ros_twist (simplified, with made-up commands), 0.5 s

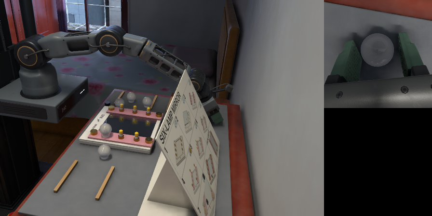R 780 72 35, 52 18 -83, 33 -94 0, 54. Base. Camera 716 -966 599, -13 87 -47, 98 18 6

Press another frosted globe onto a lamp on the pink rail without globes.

twist: {linear: {x: 0.002, y: 0.001, z: -0.002}, angular: {x: 0.00, y: 0.00, z: 0.00}}
gripper: {position: 0.031}
cmd_vel: {linear: {x: 0.000, y: 0.000}, angular: {z: 0.000}}
